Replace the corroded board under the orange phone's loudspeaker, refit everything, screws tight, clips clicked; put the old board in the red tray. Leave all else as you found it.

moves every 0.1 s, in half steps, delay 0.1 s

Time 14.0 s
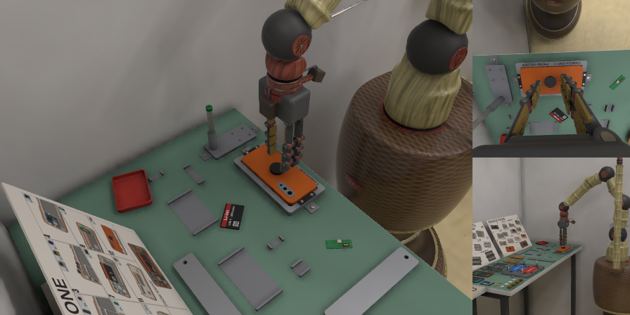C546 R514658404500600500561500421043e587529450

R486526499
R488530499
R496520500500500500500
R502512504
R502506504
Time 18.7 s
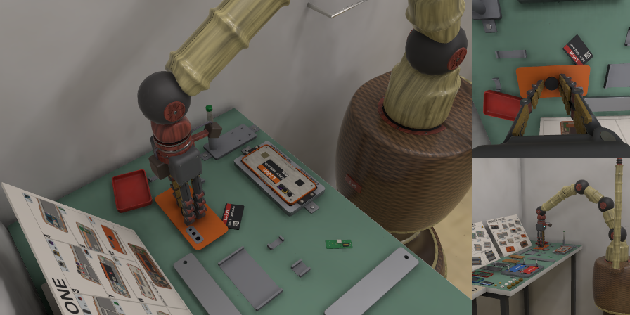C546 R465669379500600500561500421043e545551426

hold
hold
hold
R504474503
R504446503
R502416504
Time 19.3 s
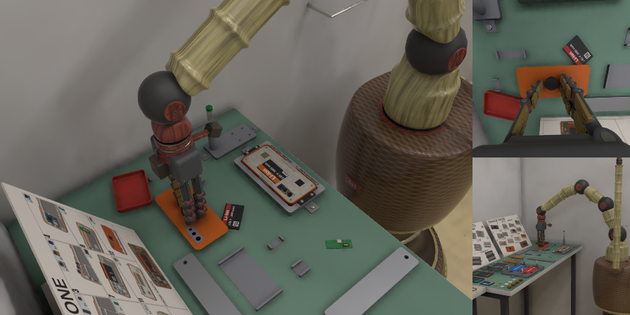C546 R465668379500600500561500421044e546550427

R501400506
R502394521
R506398537
R514414565
R519434587
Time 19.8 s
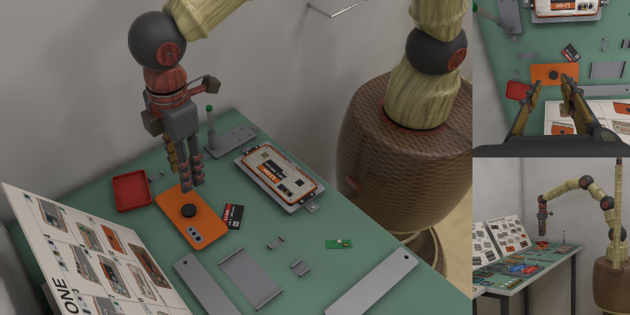C546 R466643383500600500561500421044e554542432

R522462602
R523482608
R523494608
R522498602
R522500588
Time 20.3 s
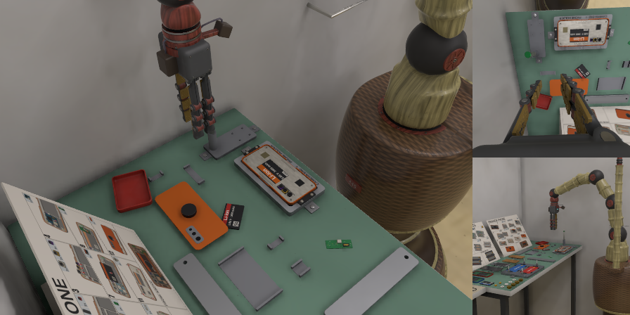C546 R472634409500600499561500421044e565533446

R518502572
R513502554
R508504537
R506502520
hold
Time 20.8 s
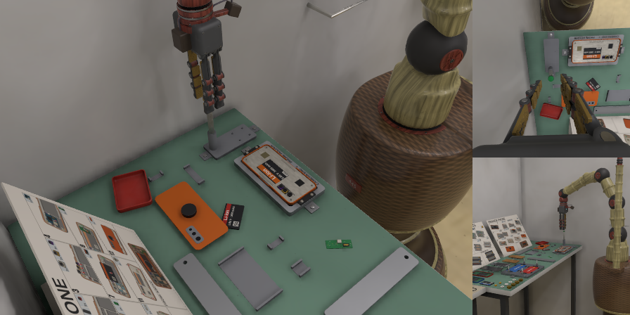C546 R475635426500600500561500421044e571531452

R503498501500500500500
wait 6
R502496499
hold
hold
hold
R503524501500500500484
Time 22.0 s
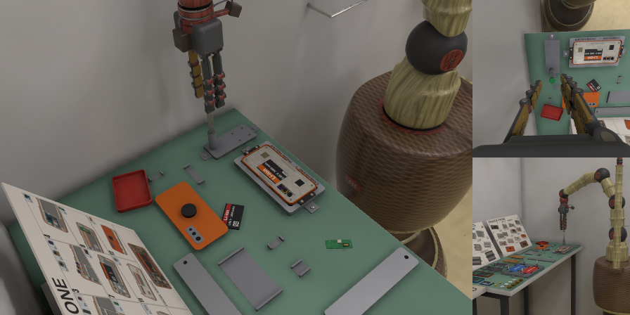C546 R476635427500600500561500421044e571531452

R504554498
R504574498
R502574499
R504564500
R504546500
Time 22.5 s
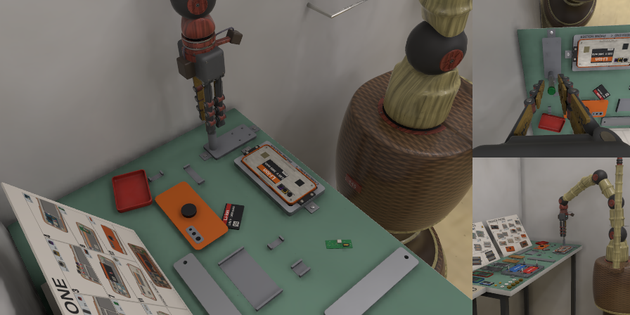C546 R476652426501600500561500421028e566534451

R504524500
R503506501
hold
hold
R501496502500502500472
hold
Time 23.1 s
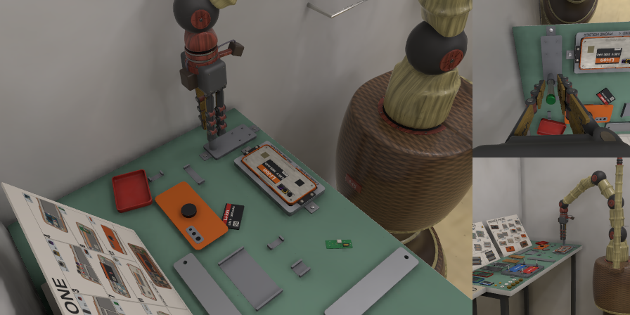C546 R476657426500600500561500421028e564535450

hold
R502498499
hold
hold
hold
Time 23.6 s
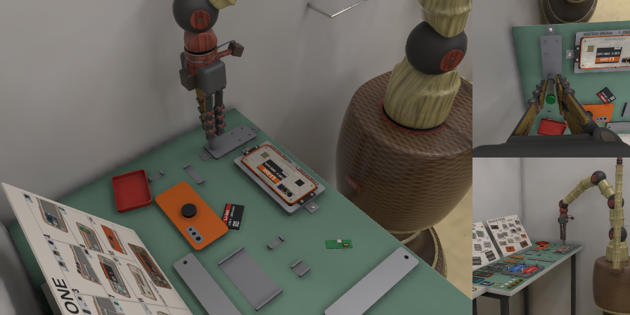C546 R476657426500600500560500420017e564535450

hold
hold
hold
hold
hold
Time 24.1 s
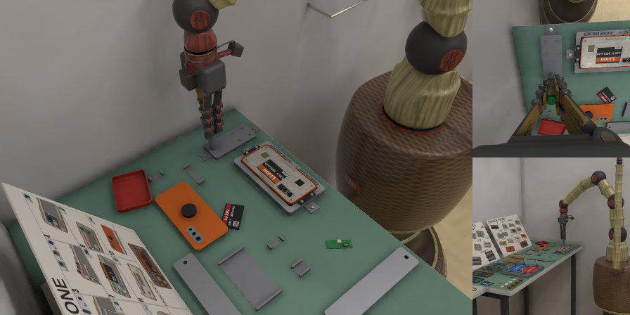C546 R476657426500600500560500420011e564535450

R503486501
R503468501
R503450501
R503442501
R502444499
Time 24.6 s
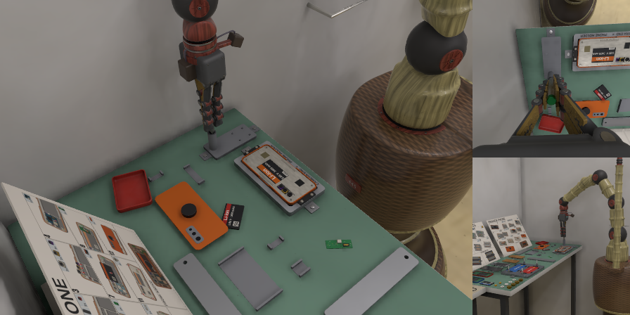C546 R476650426500600500560500420011e566534451

R500454500
R500470500
R501486502
hold
hold
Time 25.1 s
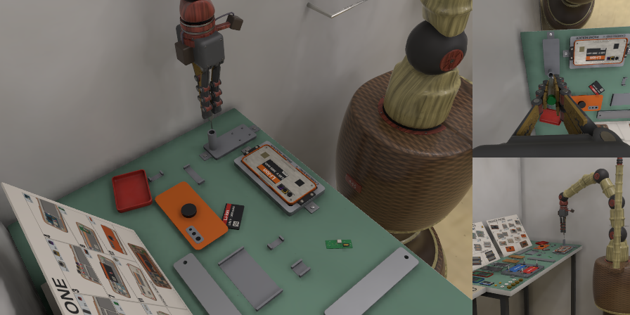C546 R476642426500600500560500420011e569532452

hold
hold
R514498493500548500500
R527498486501598502500
R534496482503618501500
R534496480500618500500
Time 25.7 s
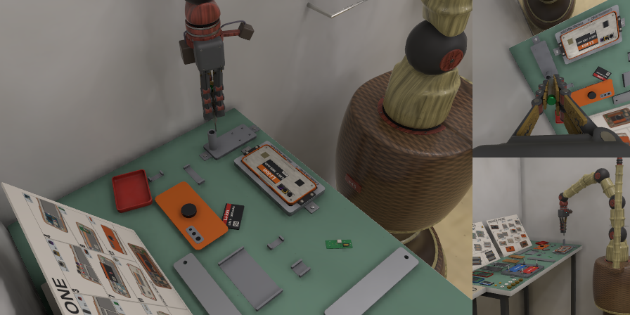C546 R479642424500600500518500402011e571531451

R533500481500620500500
R531500481500620500500
R532500483500620500500
R532504483500620500500
R529506482500620500500
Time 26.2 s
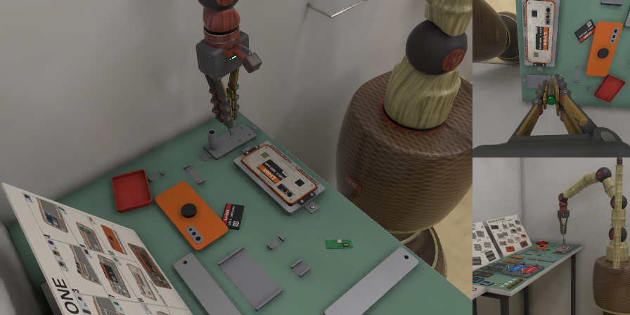C546 R487643419500600501420500440011e577530451

R530508484500620500500
R528512485500620500500
R527516486502620499500
R519522490502620499500
R512524493500612500500
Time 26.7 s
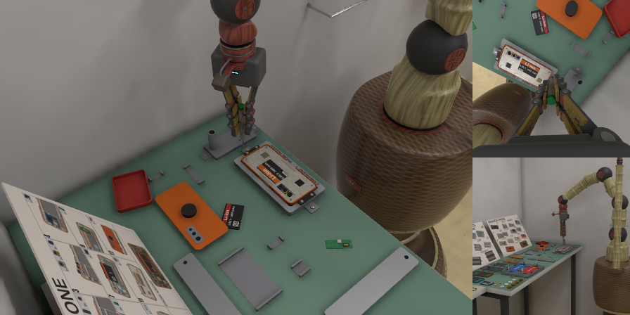C546 R495647414501600501411500545011e580530450

R508516498500570500500
R504504500500526500500
hold
hold
hold
R501506502
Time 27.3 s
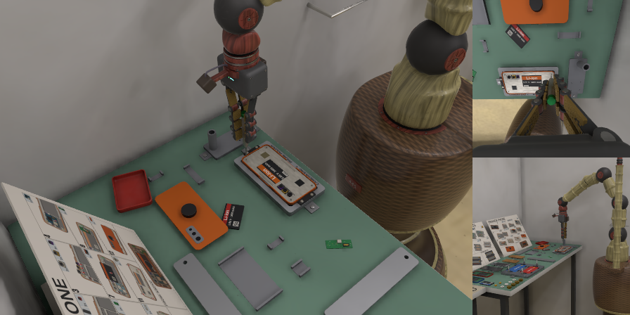C546 R496650413501600500437501578011e579530450

R501514502
R503518501
R503514501
R501506502
hold
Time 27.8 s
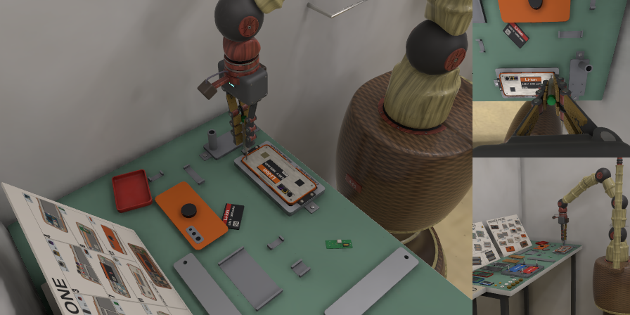C546 R496654413501600500437500578011e577531449

hold
R502504504
R502502504499492503500
R502502504498452501500
R500502504500408500500
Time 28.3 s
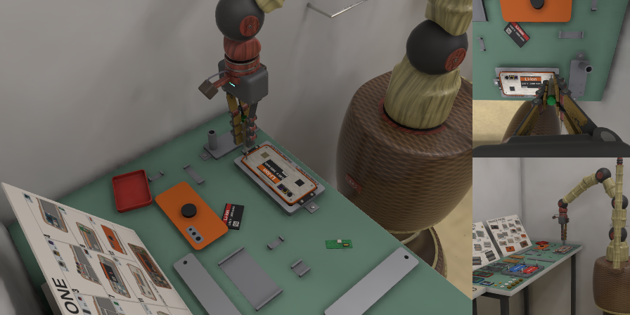C546 R496654413501600500432500574010e578531449

R500502504500384500500
R499502503498380501500
R500502504498380501500
R500502504497380499500
R496502502497378499500
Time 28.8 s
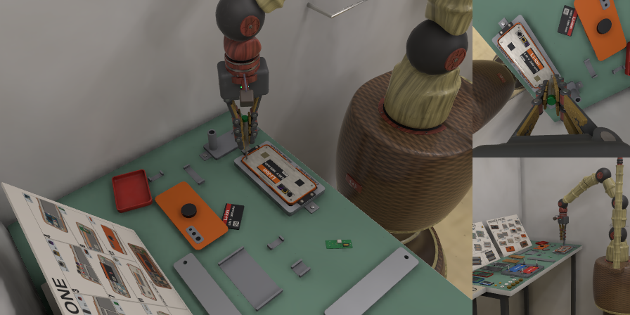C546 R495654414500600500402500478010e578531449

R497502499500378500500
R499502498498380501500
R502502499498380501500
R501502502498380501500
R498502501497380499500
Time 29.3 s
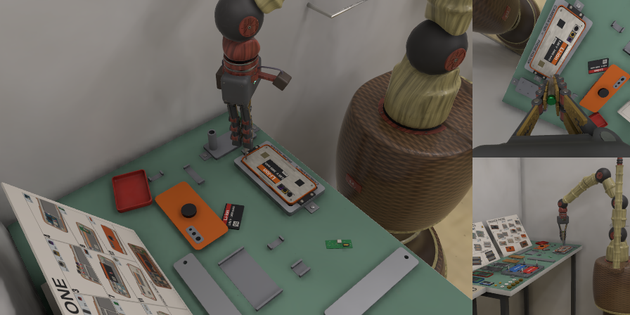C546 R495654413500600500477500403010e577531449

R500502500499380498500
R501502497500380500500
R504502498498378501500
R504502498498378501500
R503502501497380499500
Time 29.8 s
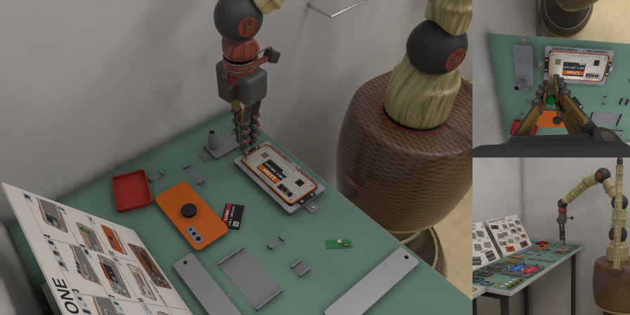C546 R495654413500600500577500436010e577531449

R503502501497380499500
R504502500497380499500
R504502500498380501500
R505502502498380501500
R505502502497380499500
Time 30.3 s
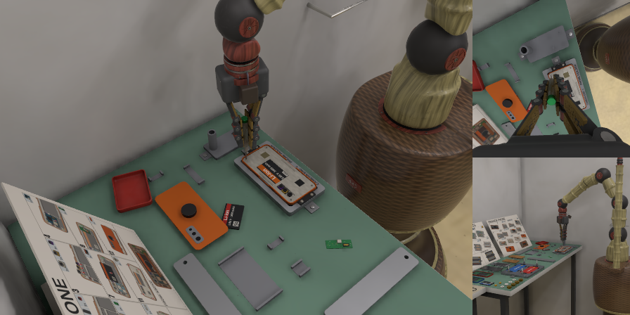C546 R495654413501600500592499540010e577531449

R504502503497380499500
R504502503497380499500
R504502503497380499500
R504502503497388499500
R504500503497428499500
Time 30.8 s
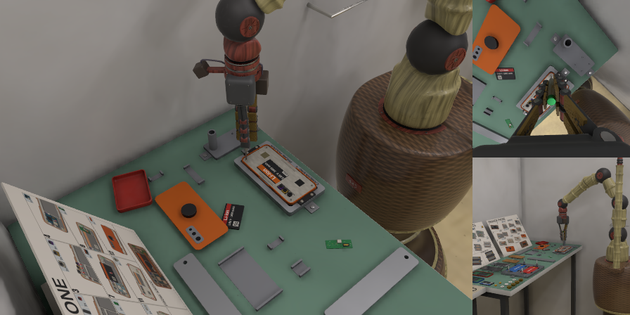C546 R496654413501600500506499600010e577531449

R503496501
R503484501
R503472501500498500500
R501476502
R501488502500500500500
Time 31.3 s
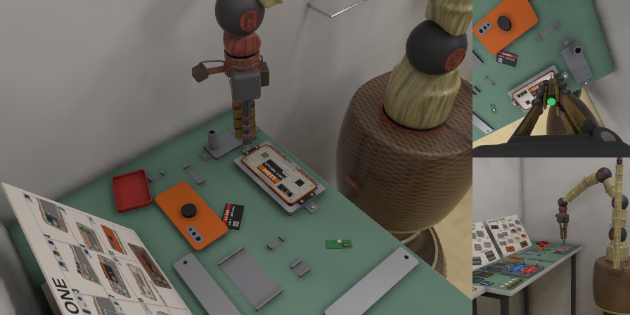C546 R496650413501600500485500599010e579531450

hold
hold
hold
hold
R501506502500548500500
R498512501500596500500
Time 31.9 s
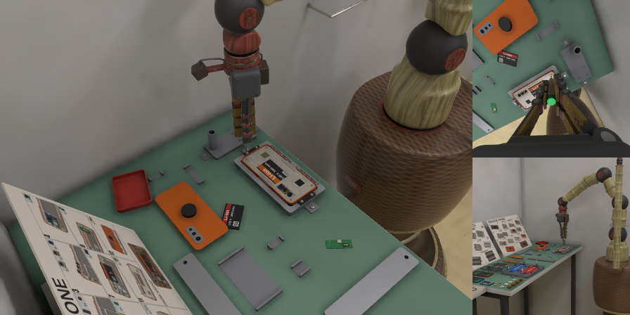C546 R496650413501600500485500599010e579530450

R498510501501614502500
R498500501503616501500
R500496500501616502500
R500496500501616502500
R501496502500616500500
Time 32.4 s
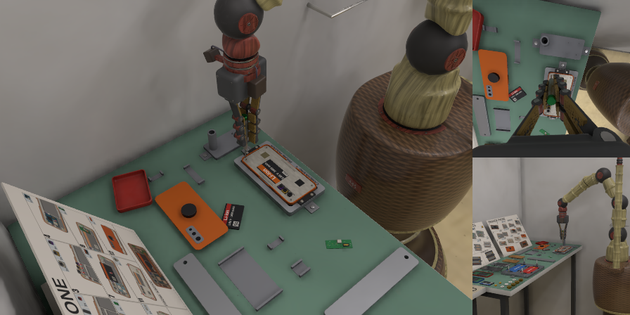C546 R495652413500600500574500567010e578531449

R499496503500616500500
R497496504502616499500
R499498503502616499500
R499498503500616500500
R501496502501618502500
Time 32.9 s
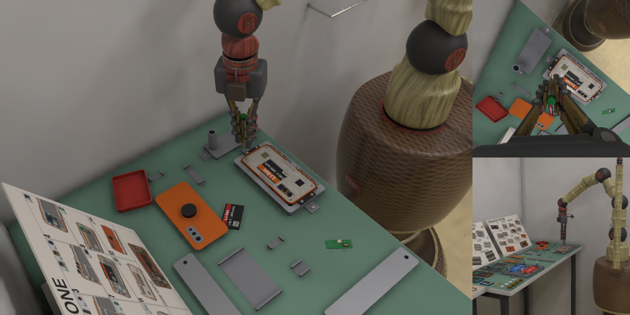C546 R495652413500600500594500466010e578531449

R502496504500618500500
R502496504500616500500
R500498504502616499500
R500498504502616499500
R502498504501616502500
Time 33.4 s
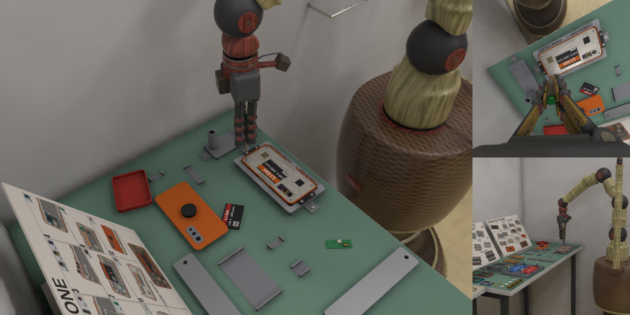C546 R495652413500600500514500401010e578531449

R504496503501616502500
R504496503500616500500
R504496503500618500500
R503496501502618499500
R503498501502608499500
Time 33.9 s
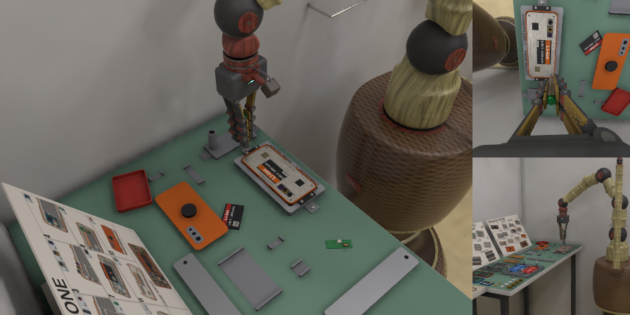C546 R495652414500600500419500441010e578531450

R504504503500568500500
R504510503501518502500
R502508504499456503500
R501502502498408501500
R499500503499388498500
